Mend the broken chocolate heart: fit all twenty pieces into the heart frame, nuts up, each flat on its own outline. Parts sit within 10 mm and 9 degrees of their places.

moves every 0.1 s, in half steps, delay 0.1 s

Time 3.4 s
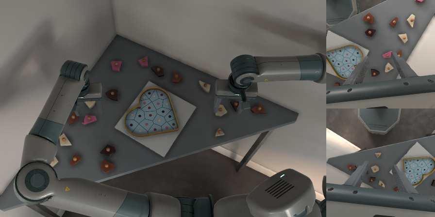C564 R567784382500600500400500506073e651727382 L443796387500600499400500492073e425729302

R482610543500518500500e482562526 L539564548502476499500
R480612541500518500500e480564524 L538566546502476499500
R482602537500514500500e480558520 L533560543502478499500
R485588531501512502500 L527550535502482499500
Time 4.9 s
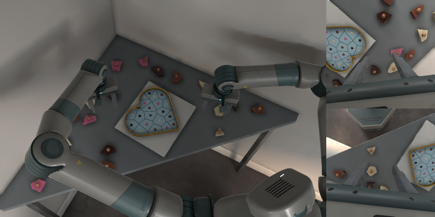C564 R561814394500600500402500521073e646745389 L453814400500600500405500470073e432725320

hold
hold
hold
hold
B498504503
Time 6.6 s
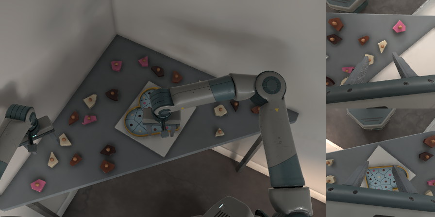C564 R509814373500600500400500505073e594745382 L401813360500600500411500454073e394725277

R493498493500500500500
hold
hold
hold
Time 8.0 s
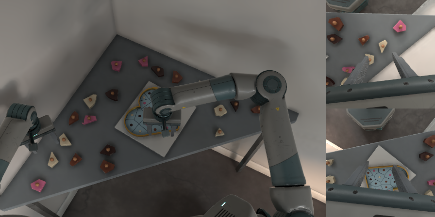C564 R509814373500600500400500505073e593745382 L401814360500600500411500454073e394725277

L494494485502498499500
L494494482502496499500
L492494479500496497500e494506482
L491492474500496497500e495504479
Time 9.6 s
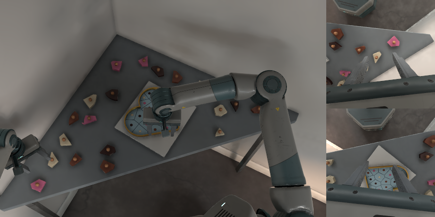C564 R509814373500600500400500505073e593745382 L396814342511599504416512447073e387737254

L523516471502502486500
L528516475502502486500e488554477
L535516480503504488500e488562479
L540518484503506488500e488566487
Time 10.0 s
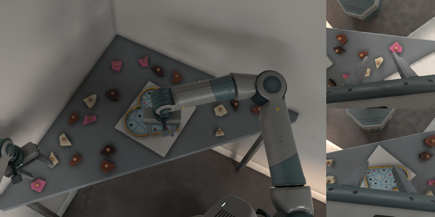C564 R509814373500600500400500505073e593745382 L400816337519598506417519448073e385745248

L545518487502508486500e488566494
L550518491504512485500e488572501
L555516497504514485500e489574508
L558514502505514486500e489576513
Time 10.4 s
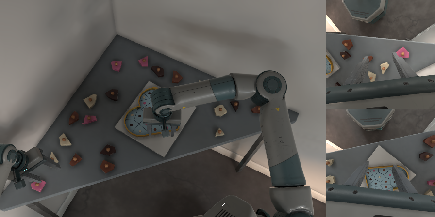C564 R509814373500600500400500505073e594745382 L406820335527596507417527452073e384755245

L562510507503516488500e491574521
L567508511505518489500e492572530
L568504512505520489500e492572537
Re497502500 L571502516506522491500e494564544
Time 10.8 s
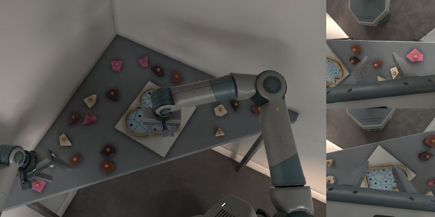C564 R509814372500600500400500505073e594745382 L416822336535594506415534460073e382766248

L572498517506524491500e496558550
L576492519505526494500e497550557
L580488522506528495500e500548569
L574486521506528498500e501536566
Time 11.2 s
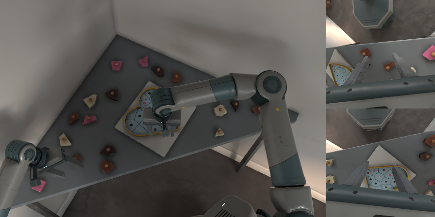C564 R509814372500600500400500505073e593745382 L428823339540591504412540473073e382776255

L571484520506528498500e503530569
L567480518506528501500e504520571
L566478516507528503500e508512576
L563476516506528505500e507506571
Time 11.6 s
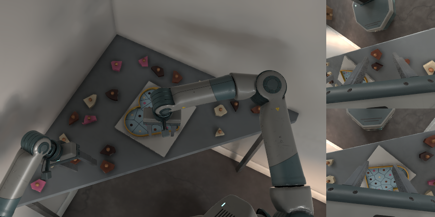C564 R509814373500600500400500505073e593745382 L440820343541591500410541489073e382781266

L561474513507528507500e510498572
L558472512506528508500e510492572
L554472510505528511500e512486575
L549470509505526511500e513480569
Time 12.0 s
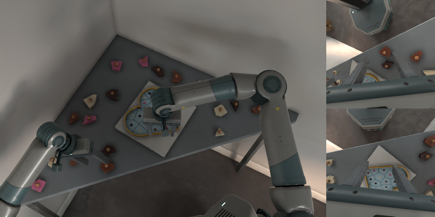C564 R509814373500600500400500505073e593744382 L450816345538593497408538506073e383781278

L545470507507526513500e515478568
L541470505507524513500e517472562
L537472503506524515500e516468560
L532470504506522515500e515462556
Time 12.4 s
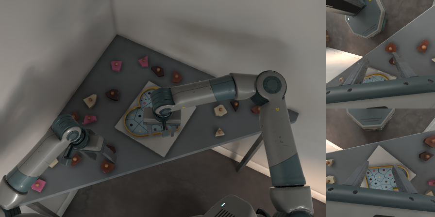C564 R509814372500600500400500505073e593745382 L457812347530595495407531521073e386777289

L530474503506520515500e519460550
L527472503506518515500e516464546
L523472501506518515500e519460543
L520474500506516515500e518460539
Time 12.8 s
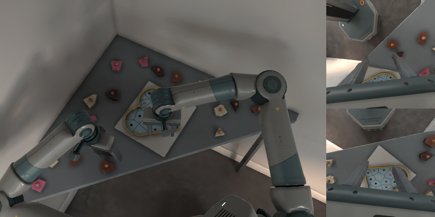C564 R509814373500600500400500505073e593744382 L462807348521598496408521534073e389770298

L516476498504514516500e520462538
L514476499503512515500e515464531
L512480499503512515500e517466530
L512480499504512512500e514466522
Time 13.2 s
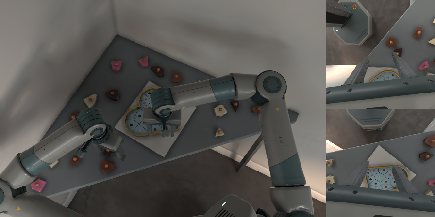C564 R509814373500600500400500505073e593745382 L465804348511599497410512542073e392763304

L509482499504510512500
L508484497504508509500
L506486498503506508500e509482513
L506488498502504506500e507484510
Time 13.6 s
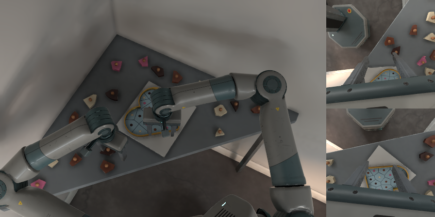C564 R509814372500600500400500505073e593745382 L466801348504600499412504548073e394758308

L503488498502504506500e509482509
L503492498
L503494498501502504500
hold
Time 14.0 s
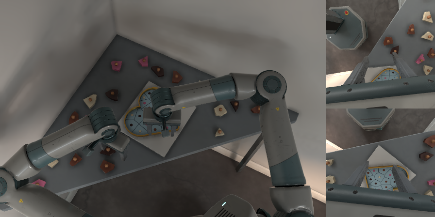C564 R509814372500600500400500505073e593745382 L467799348501600500413501550073e395755309

hold
hold
R508498501 L500498503500498500500
R515498507 L494502509500494500500
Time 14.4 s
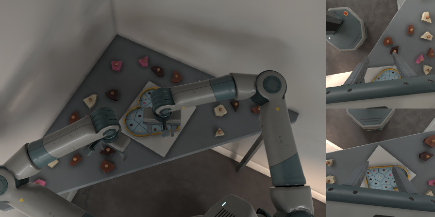C564 R509814373500600500400500505073e593745382 L467799348500600500413500550073e395755310

R533498518 L485508523500486500500
R551498533 L476516539500476500500
R574500548 L463528559500466500500
R595500560 L453540576500456500500
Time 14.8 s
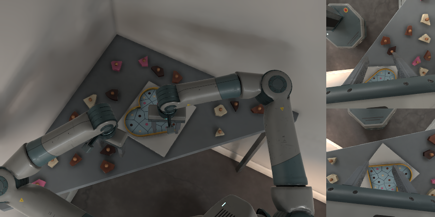C564 R514814376500600500400500505073e598745383 L463801353500600499409500542073e395756310

R610500571 L443550588501448502500
R619498577 L437558594503444500500
R622498580e610512492 L435562598503442500500e502528513
R623498579e607510487 L435566598503442500500e507526520
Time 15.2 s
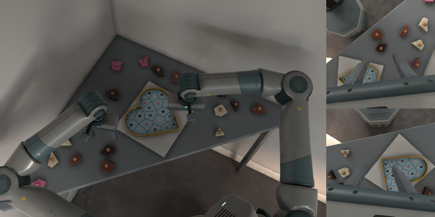C564 R532814388499600500400499505073e615748383 L454810368501600499401501513073e395761310

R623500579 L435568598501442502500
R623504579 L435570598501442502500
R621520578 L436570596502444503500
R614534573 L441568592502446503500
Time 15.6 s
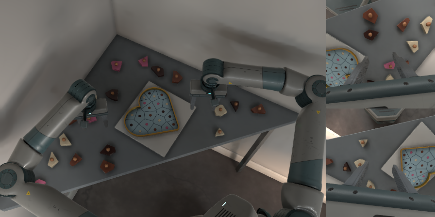C564 R553814402499600500400499505073e633750381 L443821384501600499402501480073e396766314

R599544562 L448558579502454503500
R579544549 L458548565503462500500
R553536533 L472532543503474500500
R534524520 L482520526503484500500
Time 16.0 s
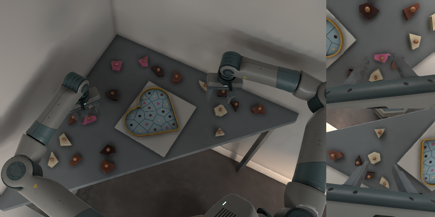C564 R569822413500600500400500505073e646756378 L434831398501600499411500455073e400770320

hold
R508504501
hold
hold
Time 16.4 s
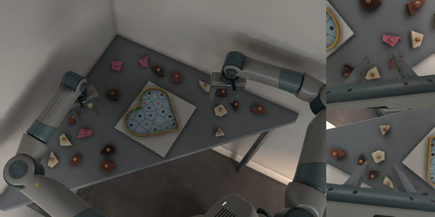C564 R572824414500600500400500505073e649758377 L433833400501600500413500451073e401772321

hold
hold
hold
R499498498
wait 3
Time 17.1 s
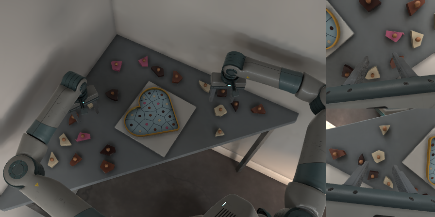C564 R572824415500600500400500505073e648758377 L433833400500600500413500451073e401772321

hold
R500498500 L501498494501500502460
R498498504500502500500e492498503 L499498488501500502460
R495498511500504500500e486496505 L496498474500500500466
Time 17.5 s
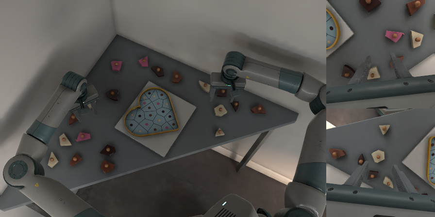C564 R571824415500600500400500505073e648758377 L433833400500600500413500451043e401772321

R491498519500508500500e479496508 L491498457
R487498529500510500500 L488498435
R482498537500512500500 L483498421500498500500e464496440
R480502544500514500500 L485498422
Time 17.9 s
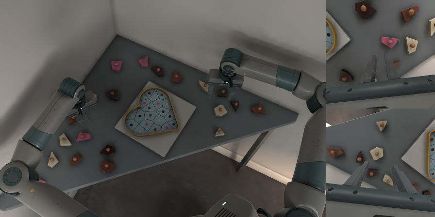C564 R570824419500600500400500509073e646757378 L431833392500600500413500451024e397772316

R478504548500516500500 L488500432
R477510551503518500500 L493512453
R479514552503518500500 L496526471
R479518552503518500500 L498536484
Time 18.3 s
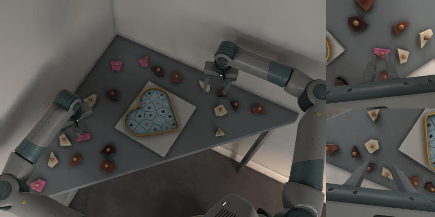C564 R566825427500600499402500519073e639758381 L428835382500600501413500450024e392772305

R477522551500516500500 L500538493
R478526548500516500500 L500528497
R480528544500516500500 L502520499
R484526539503514500500
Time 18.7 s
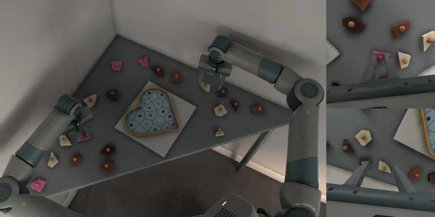C564 R562829436500600499404500528073e630760383 L428841381500600500413500450024e391774304

R488522531503510500500 L503502498500500500485
R492516520503506500500
R497510512
hold
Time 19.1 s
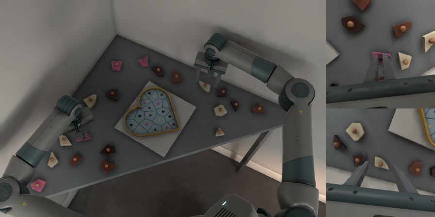C564 R559833441500600500406500534073e624763385 L428842381500600500413500450013e391775304

R501500502500502500500 L502494499
L502482499500500500496
L502468499
L507454503
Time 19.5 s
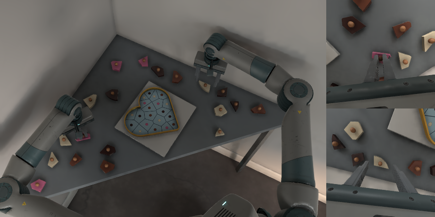C564 R559834442500600500406500535073e623763385 L428841381500600500413500450013e391775304

L515448507500498500500
L532448517498494501500
Re493504500 L550454528498490501500e526478553
R502498499 L576462544501486502500
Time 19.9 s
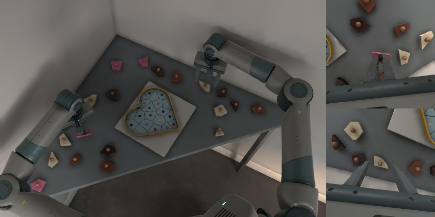C564 R559834442500600500406500535073e623763385 L431833383500600500414500448013e392772306

L595472557501482502500
L611480565500480500500
L620488571500478500500
L624494573502478499500
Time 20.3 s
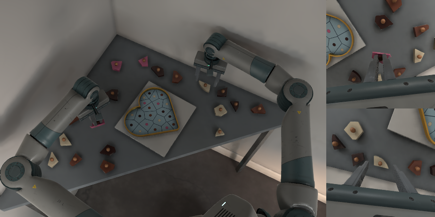C564 R559834442500600500406500535073e623763385 L447828392500600499420500440013e399769319

L624496573502478499500e587492600
L624496573502478499500
L623496574503476500500
L620500571503476500500
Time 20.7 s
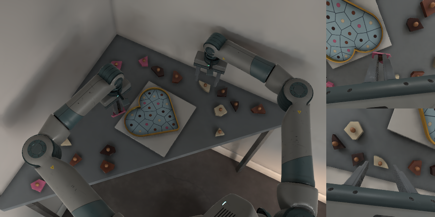C564 R559834442500600500406500535073e623763385 L467828405500600499429500430013e414768336

L612504567503478500500
L598506557502482499500
L578506547502486499500
L554504530502490499500
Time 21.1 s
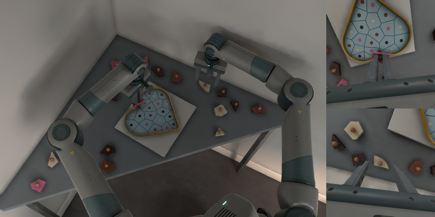C564 R559834442500600500406500535073e623763385 L486829416500600499438500421013e430768350

L533502518
hold
hold
L502498499
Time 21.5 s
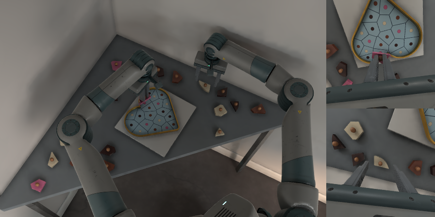C564 R559834442500600500406500535073e623763385 L491830420500600500441500419013e437769354

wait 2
R500512497501500502460 L504512495
R503528498501500502460 L507526493
R503538498500500500472 L507536493e509518506
R502540499 L503536498e506514505
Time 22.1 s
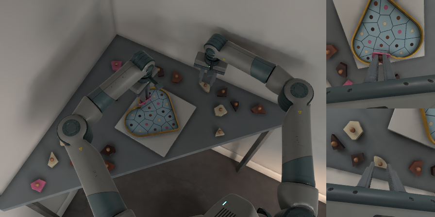C564 R559836442500600500406500535033e624764385 L492832420500600500441500419013e437770354

R499530498 L500528500e508514504
R500522497 L496522501
L496514501
R500502497503500500486 L497510500
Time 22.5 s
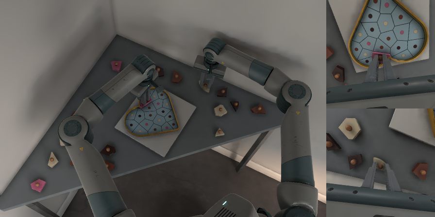C564 R559842442500600499406500535024e623767385 L492837420500600500441500419013e437772354

L499506498
R500498497500500500496 L499502498500500503513
hold
R500498497500500500496 L500498497500500500500
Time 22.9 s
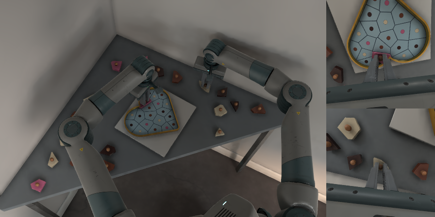C564 R560842442500600500406500535013e624767385 L492839420500600500441500419026e437773354

hold
R500496497 L500494497
R499484498 L500480497500500500500
R499470498 L500464497
